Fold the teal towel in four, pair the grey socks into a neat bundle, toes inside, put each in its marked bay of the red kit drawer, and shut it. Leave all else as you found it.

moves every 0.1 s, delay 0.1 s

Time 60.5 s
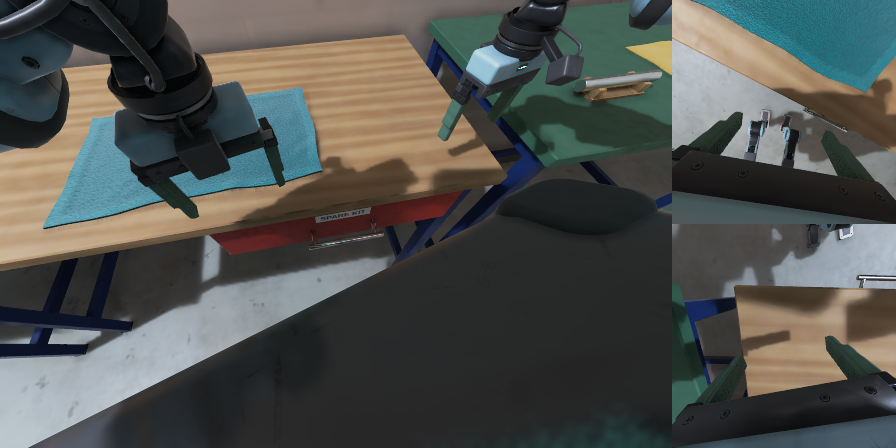C561 R566570345501600500410501457110e625502297 L468562299501600499590500544110e402520259 E474561

hold
R500497500 L500497500e501503501
R500490500e500490499 L500490500e502504502
R500481500e499481498 L500481500501500500500e503499502
R500475500501500500500e499477497 L500475500e504494501
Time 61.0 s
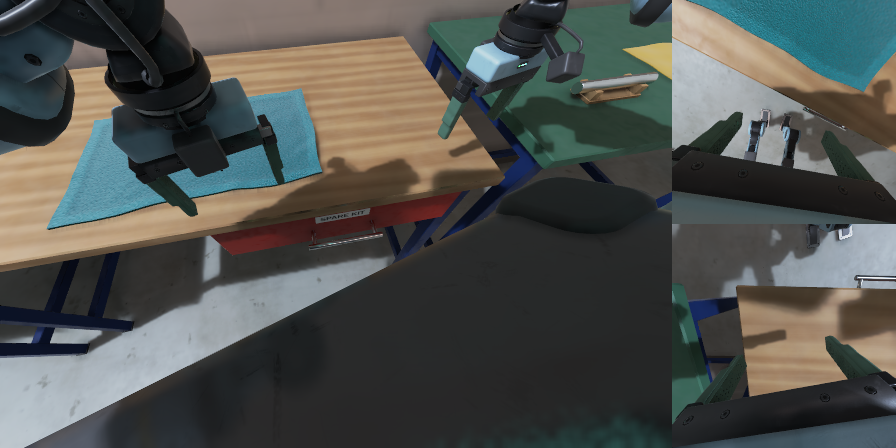C561 R565569345500600500410501457110e624502297 L467561300501600500590500544110e403524261 E474561

R500474500e499476497 L500474500e505491501
R500478500e499477498 L500478500e504489500
R500481500e498477499 L500481501e504488500
R500486500499500500500e498479500 L500486500e503491499
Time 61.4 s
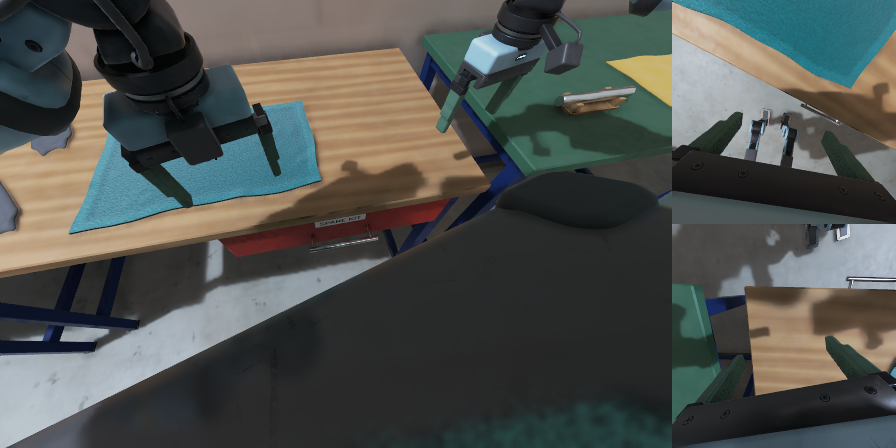C561 R564568348500600501410501457110e623501299 L466560302500600500590500544110e403529263 E474561

Re498486502 L500493500499500500500e502497500
hold
hold
hold
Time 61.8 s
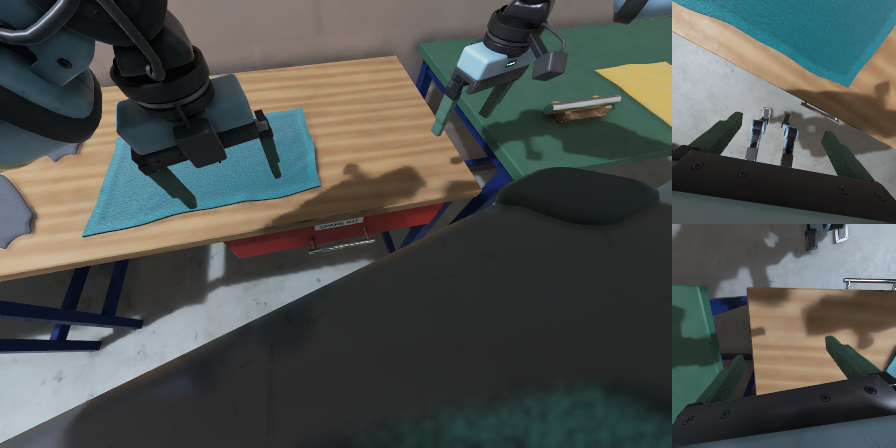C561 R564571349500600500410501457110e622501300 L466563303501600499590500544110e404532264 E474561

hold
E501500
E514495
E541484
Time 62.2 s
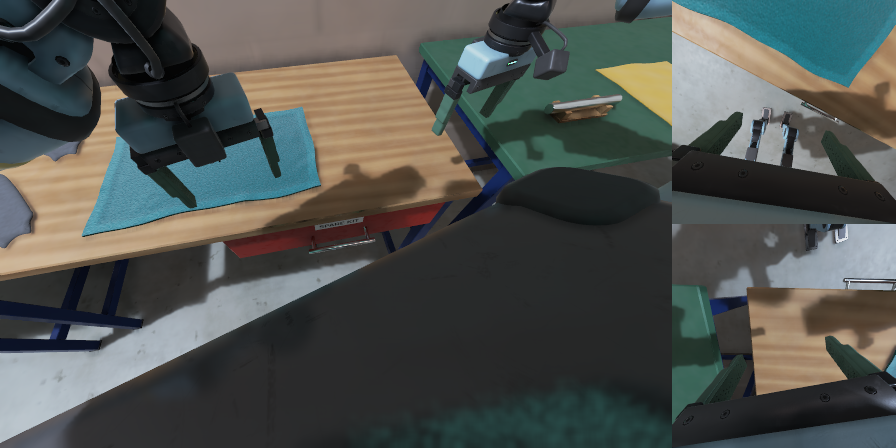C561 R565571348500600500409501458110e623501298 L467563303500600499590500543110e404532265 E475561

E572473
E590466
E586467
E560477
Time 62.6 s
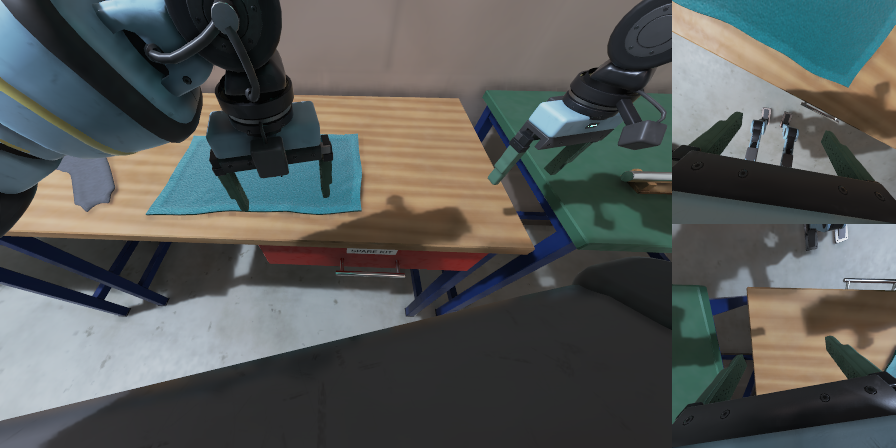C553 R601573315501600500400501494110e637503248 L493565309500600499600500508110e421534296 E496553

hold
hold
hold
hold
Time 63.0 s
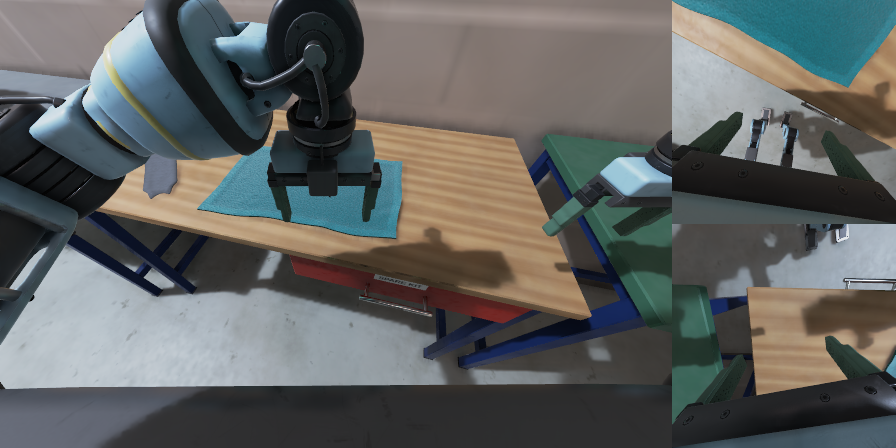C552 R606573307501600500400501501110e638504238 L498565309500600499600500500110e426534301 E500552

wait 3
B500502498
B501507495
B502513491
B503518487
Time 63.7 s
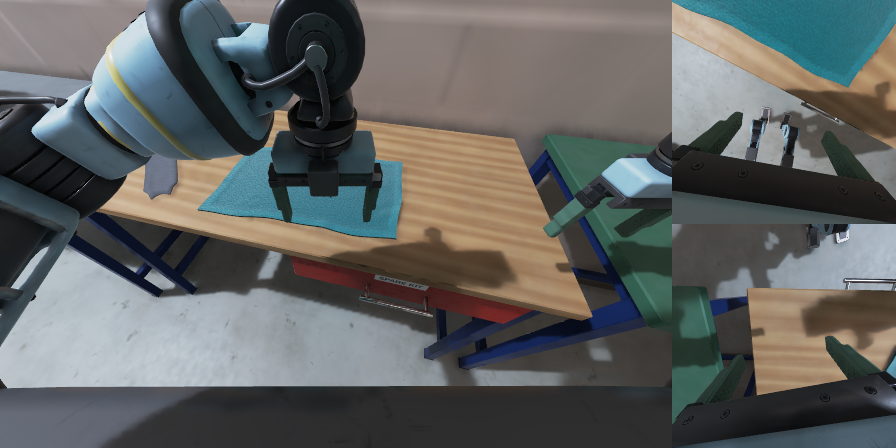C551 R606573307500600500400500501110e637504238 L498565309500600499600500500110e425534301 E500552

B504523483
B505528480
B506531477
B506533476
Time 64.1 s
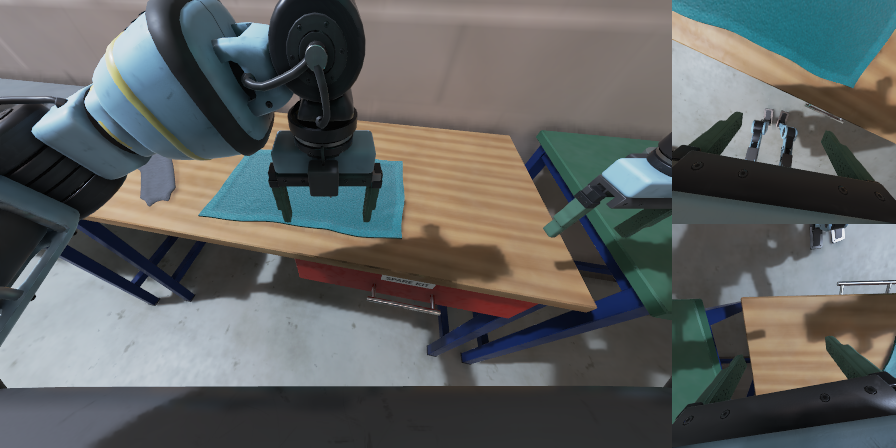C552 R606573307500600500400500501110e636504237 L498565309500600499600500500110e424534302 E500552

B506535475
B506536474
B506535474
B506534475
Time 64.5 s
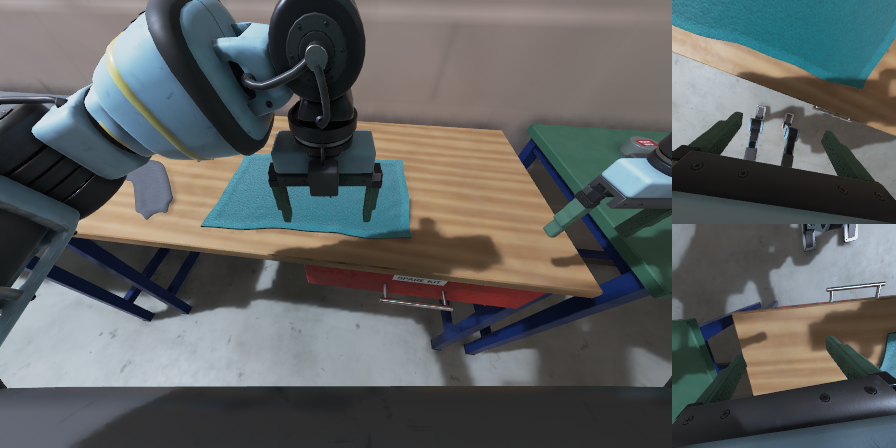C552 R606573307501600500400501501110e636504237 L498565309500600499600500500110e425534302 E500552

B506532477
B505529479
B504525482
B503521485
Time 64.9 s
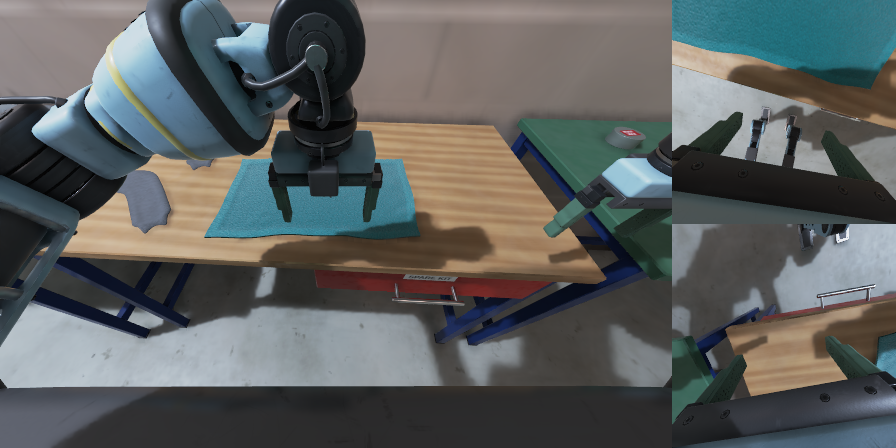C552 R607573307501600500400501501110e638504238 L498565309500600499600500500110e426534301 E500552

B503515489
B502510492
hold
hold
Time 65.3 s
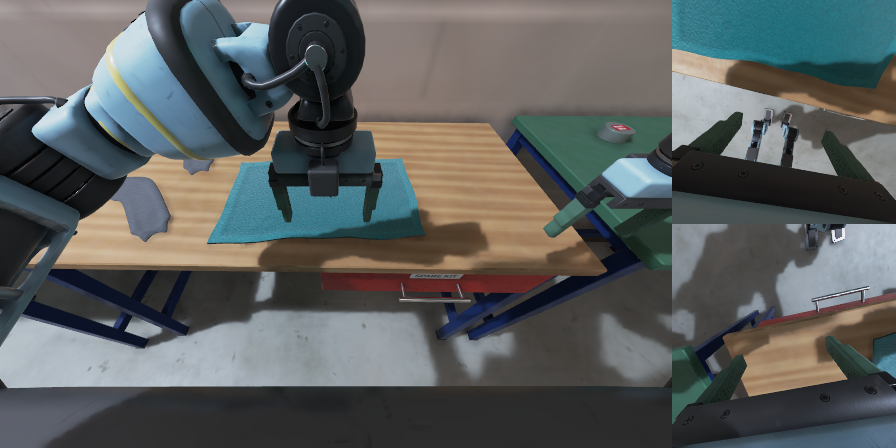C552 R607573307501600500400501501110e638504238 L499565308500600499600500500110e426534301 E500552

hold
hold
L501501499499500499500
L503501497498500498500
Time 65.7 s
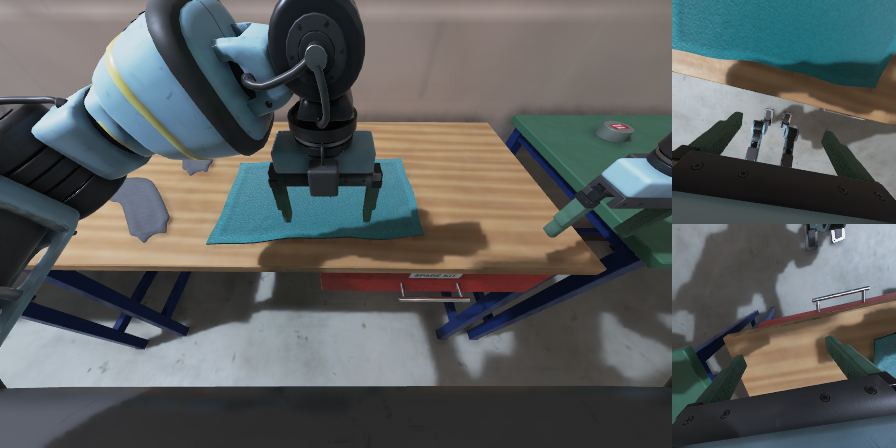C552 R606573307501600500400501501110e638504238 L498565308500600499600500500110e425535301 E500552

L505501495497499497500e499501500
L507502493495499495500e499501500
L510503491493499494500e498502500
L512502488491498492500e499503500
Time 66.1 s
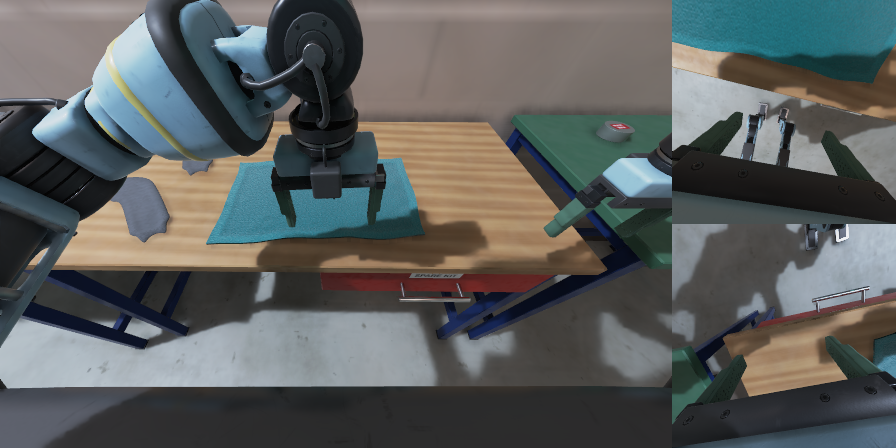C552 R606573307501600500400501501110e638504238 L501565306506600493600494502110e425535301 E500552

L514501486490498491500e496502499
L516500484488497490500e496504499
L519498483486496489500e496505499
L521496482484495487500e497506500
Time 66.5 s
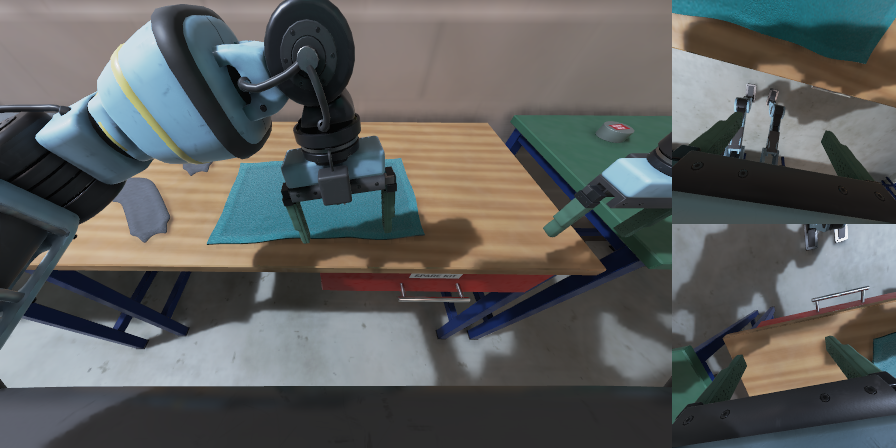C552 R606574307501600500400501501110e638504238 L508566300520595477598481508110e424537301 E500552

L522491482483494486500e494506499
L523488482481492486500e494507499
L524482483480490485500e495506499
L524480485477489485500e495509499
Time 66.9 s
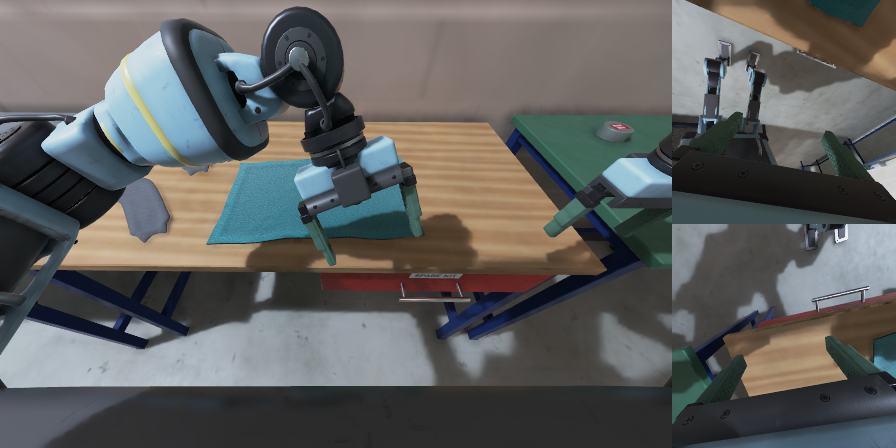C552 R606573307501600500400501501110e638504238 L518562292542580458591466525110e422539300 E500552

L524474490476488484500e493508498
L524470496474486484500e493509498
L523467502472484485500e493509498
L522465509470482486500e494509498
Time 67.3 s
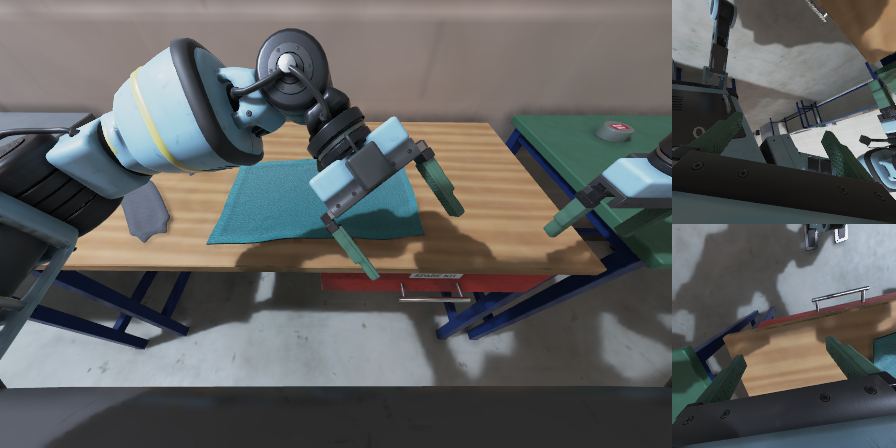C552 R607573307501600500400501501110e638504238 L528550289567549444574462556110e419543299 E500552

L520464518469481487500e492510497
L516465528468480487500e493511497
L512467538466478488500e493511497
L508472547465477489500e491512496
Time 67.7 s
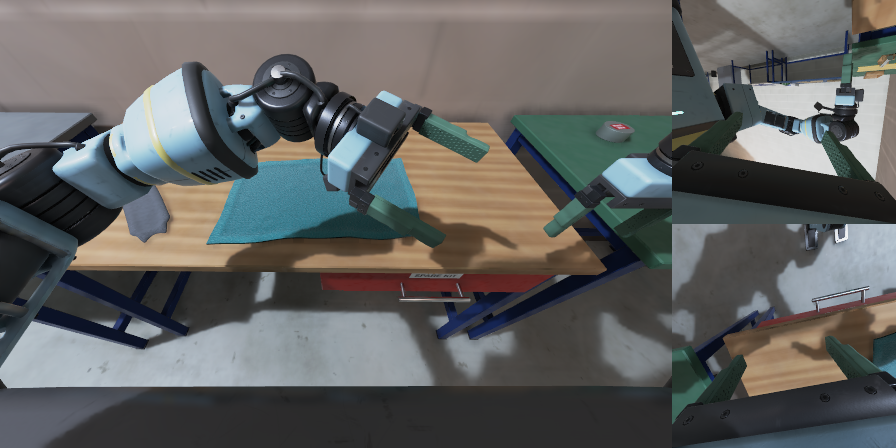C552 R606573307501600500400501501110e638504238 L536535299589509454546484587110e416547298 E500552

L503480555464476491500e491511496
L498489563462475492500e492510496
L493500567461475494500e492510496
L487512569461475496500e492510496
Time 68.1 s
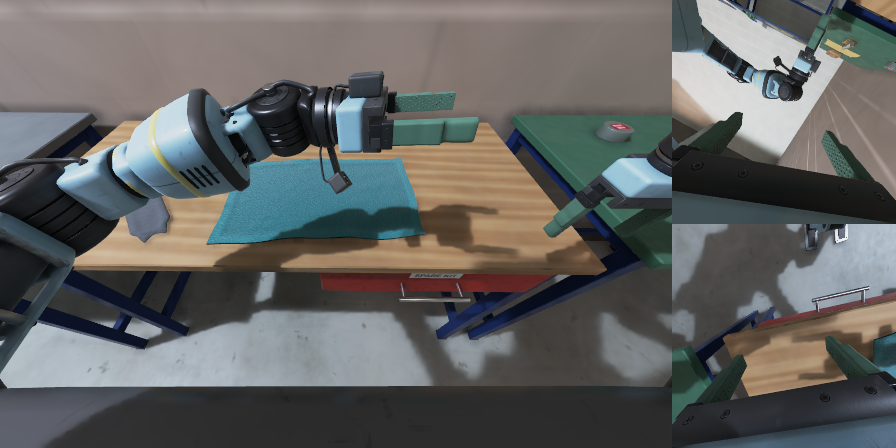C552 R606573307501600500400501501110e638504238 L536528324598481493513533594110e412551297 E500552

L482524568460475497500e492511495
L477536565460475499500
L471547560460475501500
L466554557462474503500e493507496
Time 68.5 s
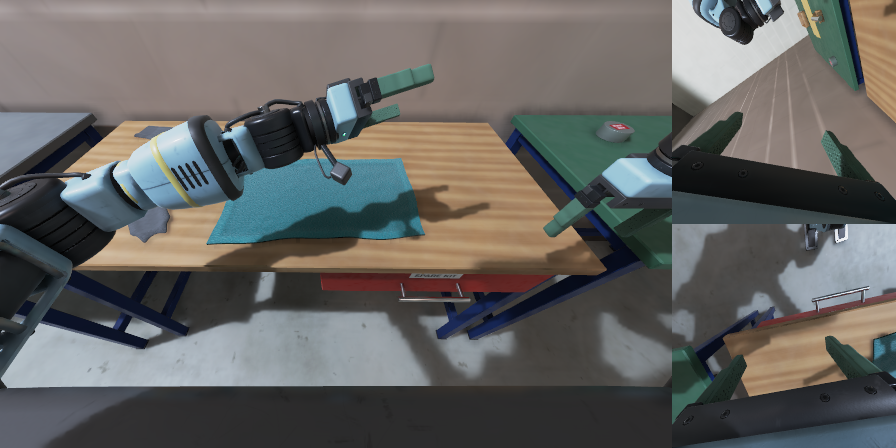C552 R606573307501600500400501501110e638504238 L526544356589492544482584550110e409554295 E500552

L460552554466473505500e495502498
L451548554469472508500e496494500
L444540550472473509500e496486501
L440536542474474510500e498484502
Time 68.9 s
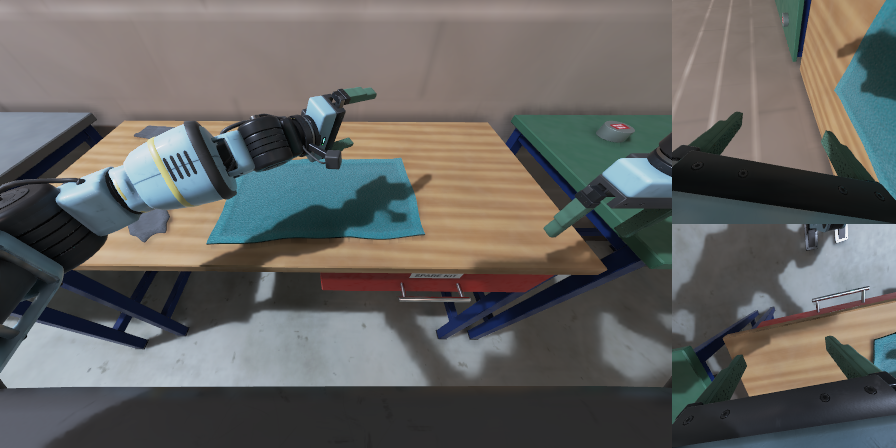C552 R606573307501600500400501501110e638504238 L508562376568523570465594502110e407552294 E500552

L438534532474474510500e499485502
L439531521475476509500e498484501
L441526511476478508500e498484501
L443522503476479507500e498484501
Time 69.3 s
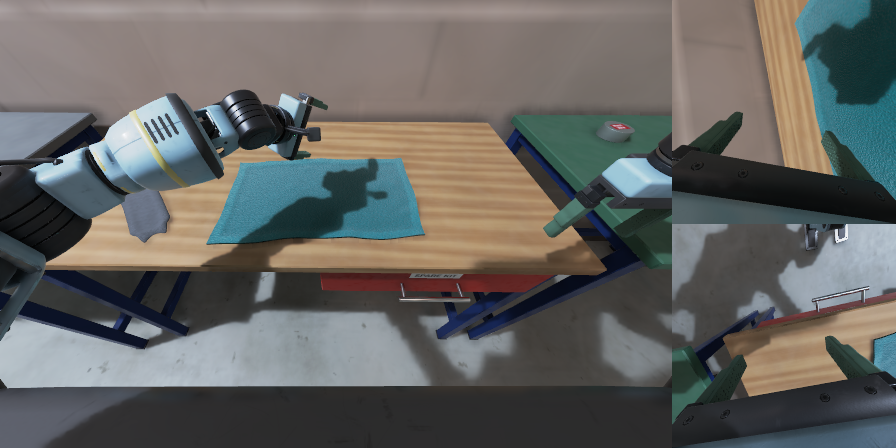C552 R606573307501600500400501501110e638504238 L478578388531562572463578449110e406546295 E500552

L447519495476481506500e498484501
L452514489477483505500e498486500
L457509485478484504500e499487500
L463506482479486503500e500488500
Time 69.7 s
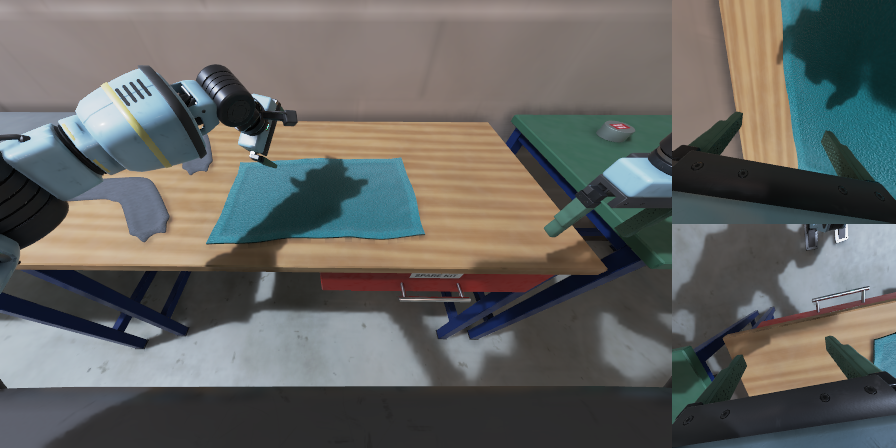C552 R606573307501600500400501501110e638504238 L459584385511583554474555421110e404540295 E500552

L468503480480488503500e501489501
L472500480482490502500e499489499
L476498479483491501500e498491498
L479495480485492501500e499491499
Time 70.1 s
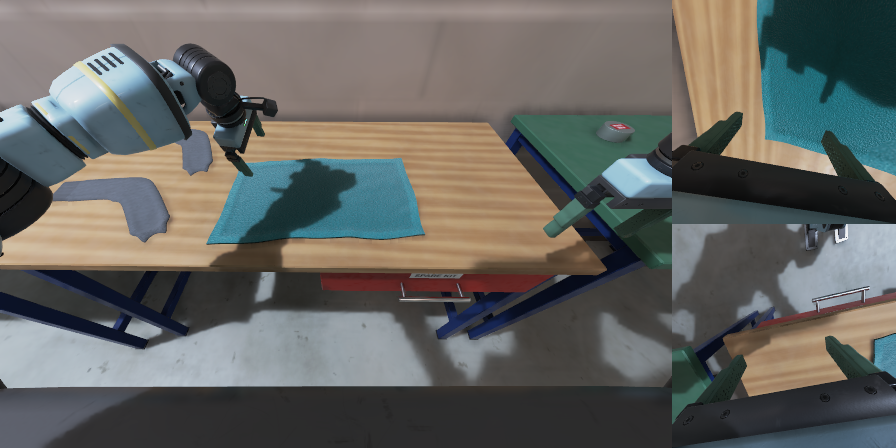C552 R606573307501600500400501501110e638504238 L444584375501596527489527404110e404535294 E500552

L483496481486493501500e500492499
L486494484488494500500
L489494486490495500500
L491495487492496499500
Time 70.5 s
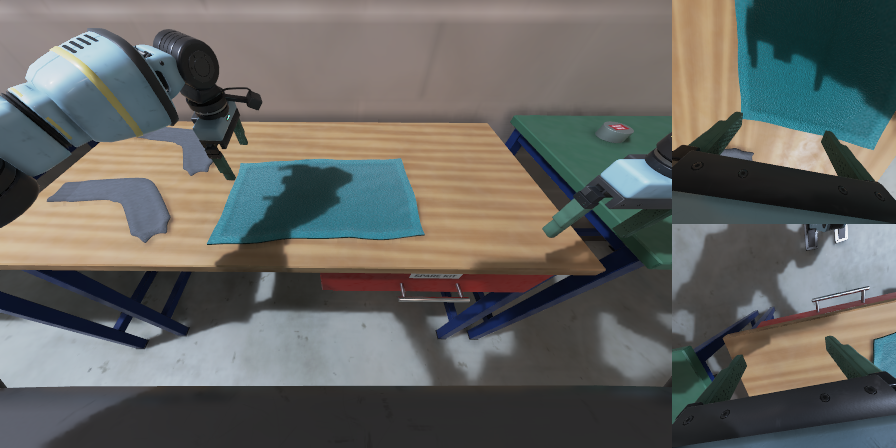C552 R606574307501600500400501501110e638504238 L439582368499599510498510401110e403533294 E500552

L493495489493497499500
L495496492495498500500
L498497495496499500500
L499499498
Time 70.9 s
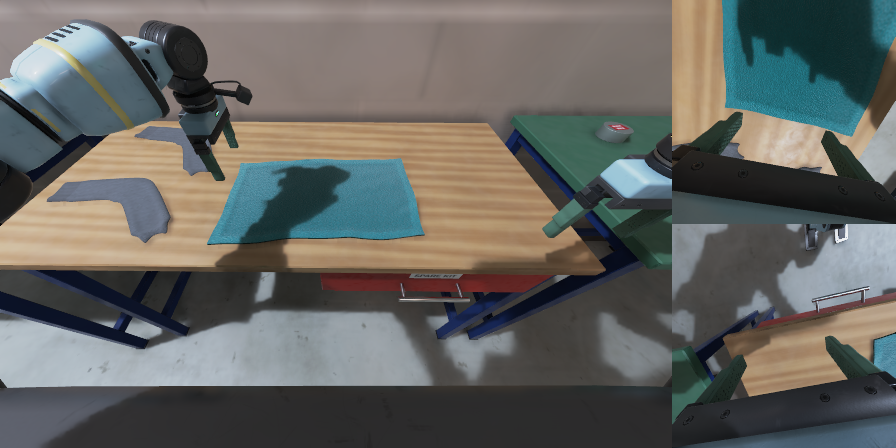C552 R607574307501600500400501501110e638504238 L436580364500600501502501400110e403532294 E500552

hold
hold
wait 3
R502500500
R504499499500499500500
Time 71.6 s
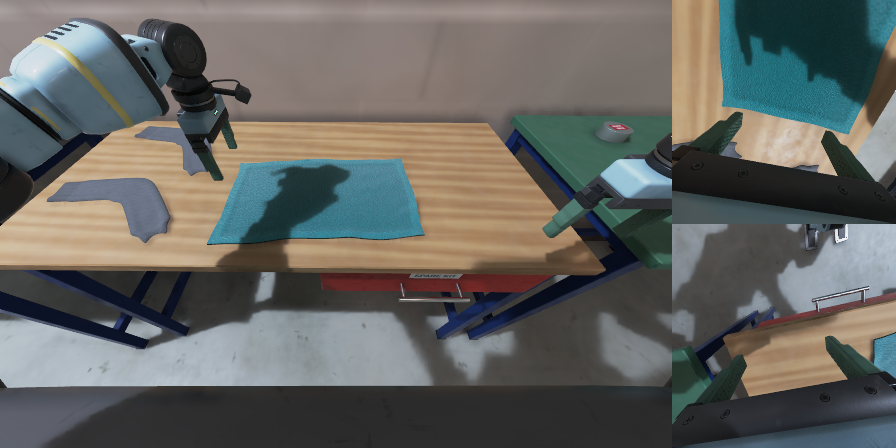C552 R607574307501600500400501501110e638504238 L436580364500600500502500400110e403532294 E500552

R506499499501499501500
R508499499501498501500
R511499498501498501500e504506491
R512499498501497502500e504506490 Le499496500
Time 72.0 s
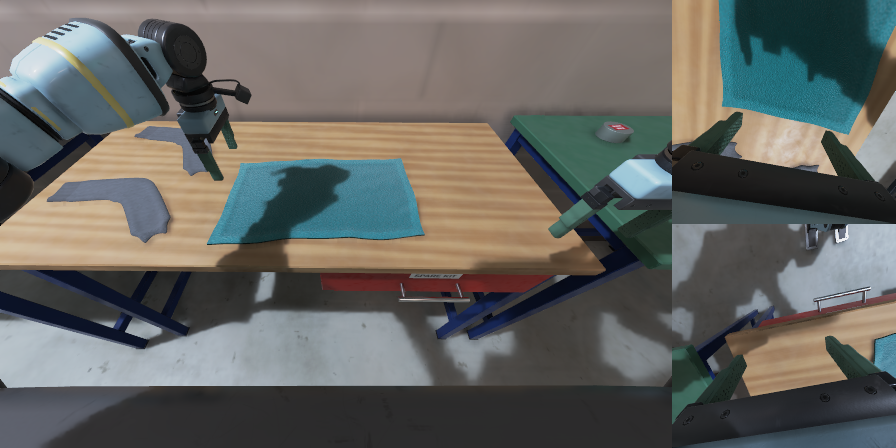C552 R610573307499600501400499499110e640507235 L436580364500600500502500400110e403532294 E500552

R513499497501496502500e505508489
R514500497502496502500e506509488
R515501496502495502500e507512487
R515502496502494503500e507515488
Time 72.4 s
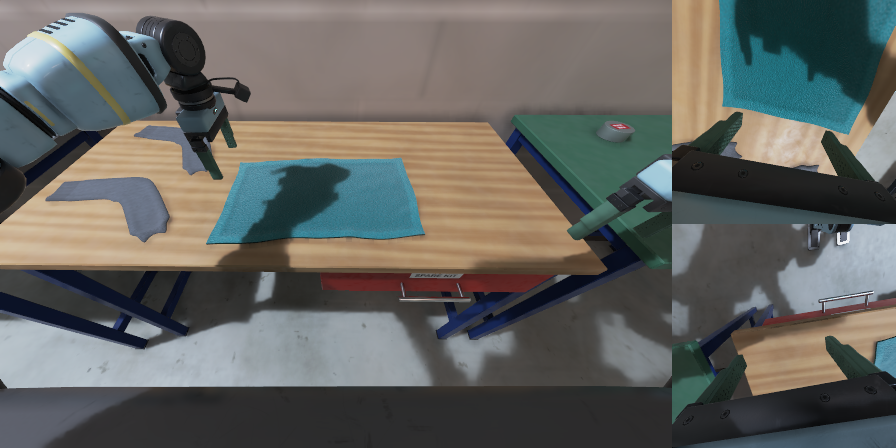C552 R616573305496600504400496492110e642510230 L436579363500600500502500400110e403531294 E500552

R514504497502493504500e507517489
R513505497502492504500e507519490
R511507497502491504500e507522490
R509508498502490505500e506523492
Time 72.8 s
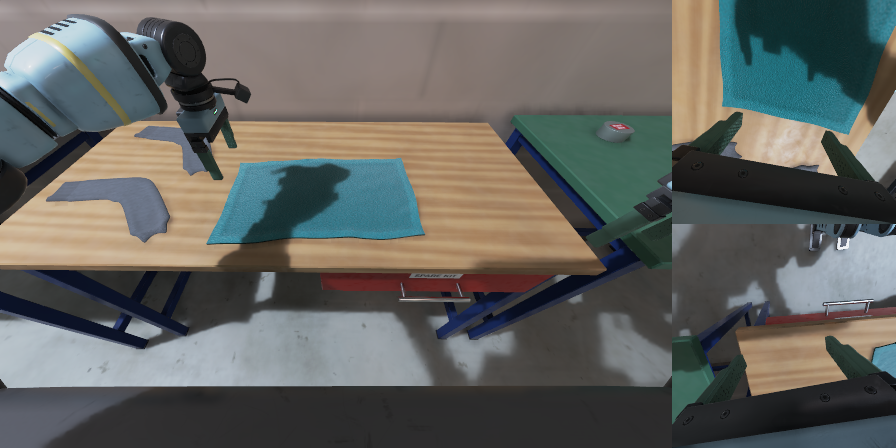C552 R621575304490599506402491481110e646519225 L436580364500600500502500400110e403531294 E500552

R507510499503488505500e505524494
R503511500503487505500e504525497
R500512502503486505500e503527501
R497512504504484505500e503529504
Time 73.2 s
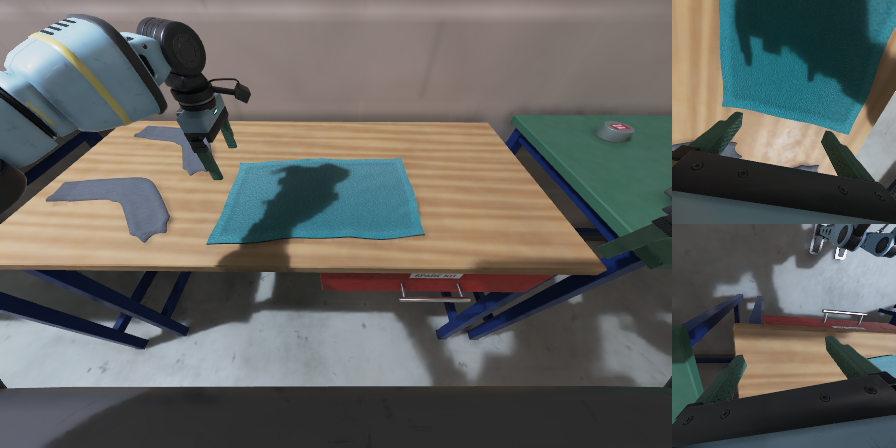C552 R624579303479598507410484461110e647529224 L436579363500600500502500400110e403530294 E500552

R493512507505482506500
R489512510505480505500
R485513511504479505500e498529516
R482510515506478504500e496524520
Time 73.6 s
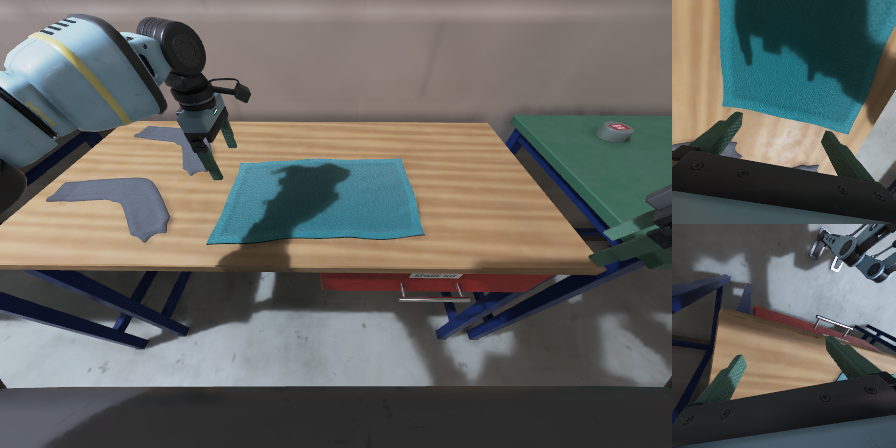C552 R620585307470595506424480438110e647543229 L436580363500600500502500400110e403531294 E500552

R478507517507476504500e495519522
R475506517506475503500e493519526
R473502519507474502500e491516529
R472501520507474502500e489512532
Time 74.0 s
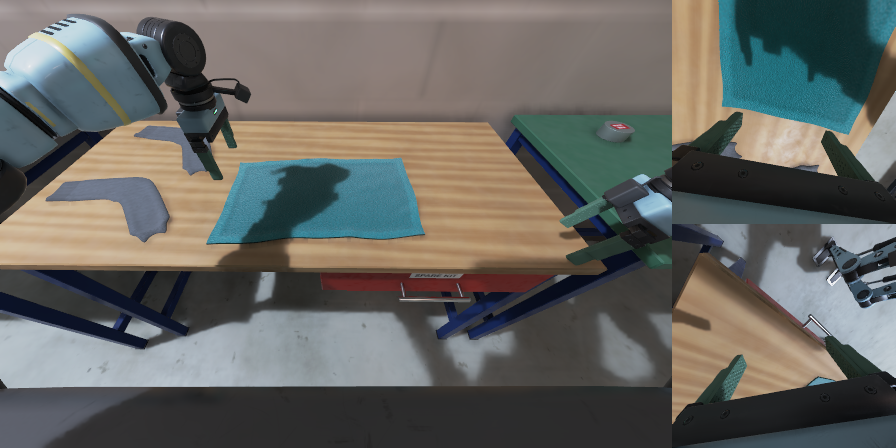C552 R609587315463593502457485411110e644551240 L436579363500600500502500400110e403531294 E500552

R470499522507475501500e488508532
R469497524507476500500e485505536
R467496526506477499500e482502539
R465496528505479498500e479497541
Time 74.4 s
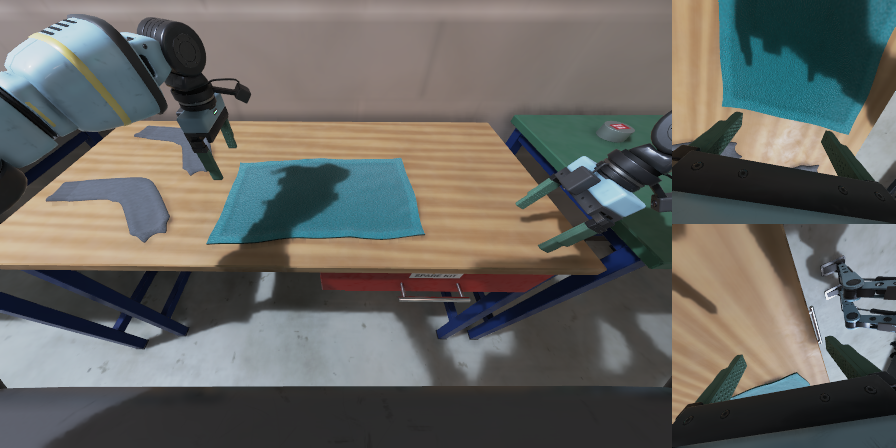C552 R597587324462592498488493401110e638553255 L436580364500600500502500400110e403531294 E500552

R464496529504482497500e476494542
R464495530502485496500e473490541
R465496531501490495500e470488540
R467496531500495494500e468487537
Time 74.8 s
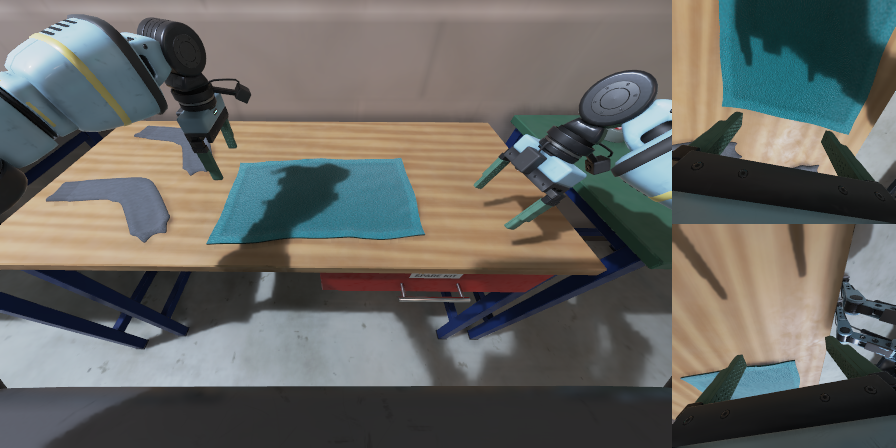C552 R582585337468594492514497401110e626549274 L436580363500600500502500400110e403531294 E500552

R469498529500499494500e468486533
R471498527500502494500e469486528
R474497524500504493500e470485524
R476496522500504492500e469485522
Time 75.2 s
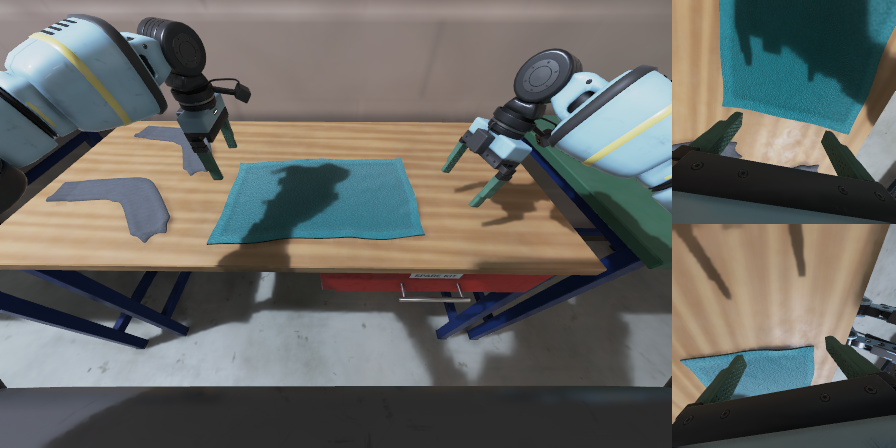C552 R569584349477597491515495401110e612543287 L436580364500600500502500400110e403531294 E500552

R478494521501504493500e471485518
R480494519502504493500e473485515
R483493517503503493500e474485514
R486492515503503493500e477486510
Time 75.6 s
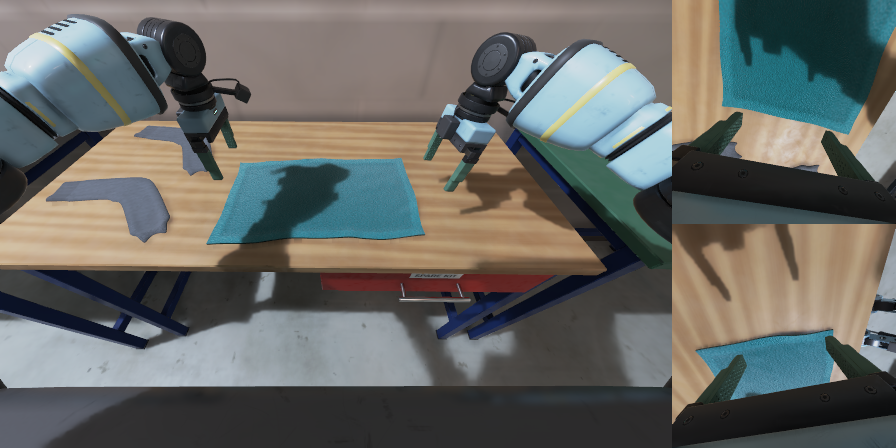C552 R559581359488599494508495400110e599536294 L436580363500600500502500400110e403531294 E500552

R488491512503503494500e481488507
R490492511502503495500e481490507
R492494509502502495500e484491505
R493494507502502496500e487492504
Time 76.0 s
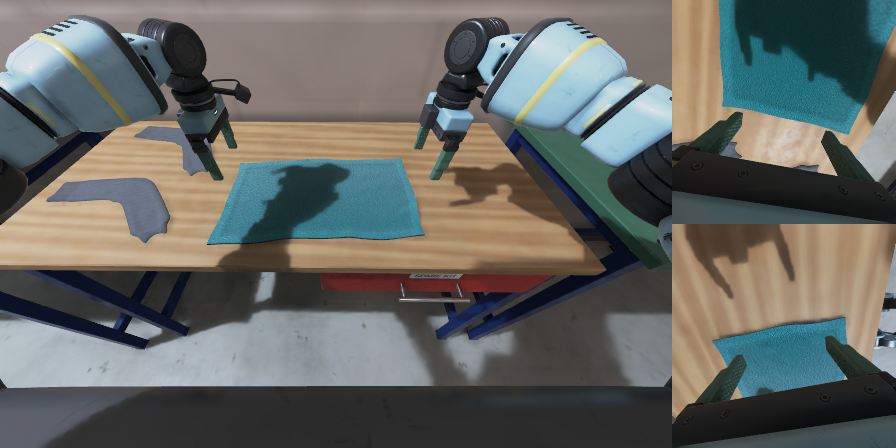C552 R554578364497600498503498400110e591532297 L436580363500600500502500400110e403531294 E500552

R495494506502501497500
R497497504501501498500
R499498502
hold
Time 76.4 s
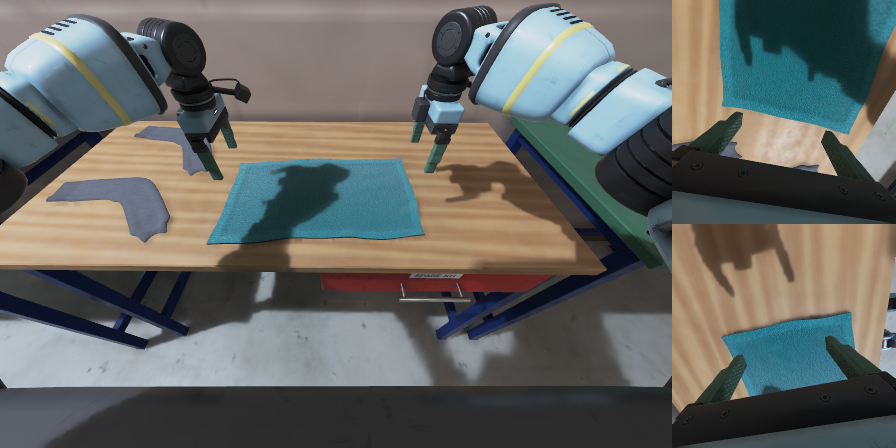C552 R553576366500600499502499400110e588530298 L436580364500600500502500400110e403531294 E500552

hold
R499501500501500500483 L500500500500500500483
R499505500 L500503500
R500510499500500500460 L500506500500500500460
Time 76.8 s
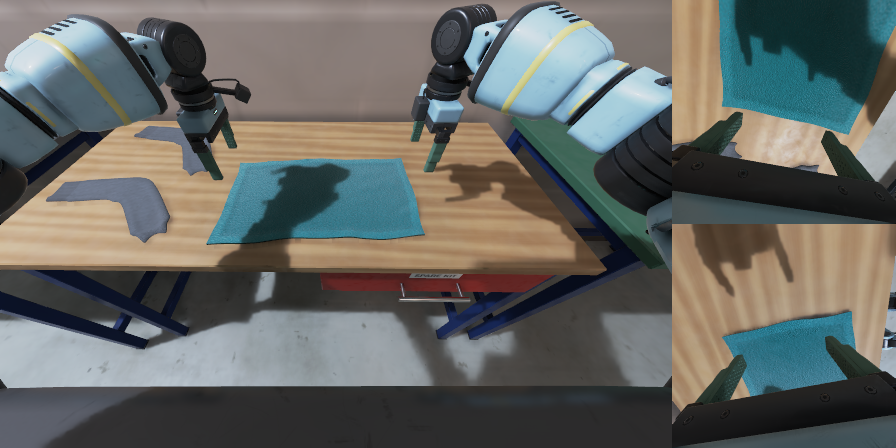C552 R552576366500600500502500400102e588531298 L436580364500600500502500400102e403531294 E500552

R500517500500500500462 L500510500500500500462
R500520500500500500460 L500513500500500500460
R500518500 L500512500
R500513500 L500508500
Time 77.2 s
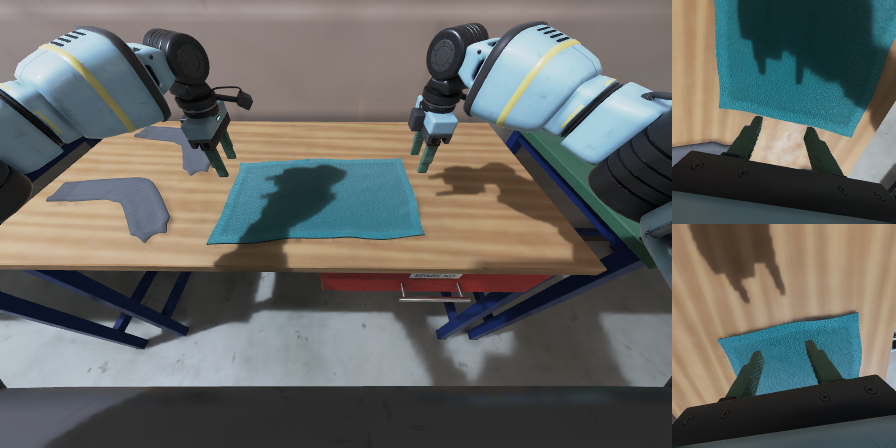C552 R552583365500600500502500400044e589535298 L436584363500600500502500400044e403534294 E500552

hold
R500502500 L500501500
hold
hold
R499504499 L500504499
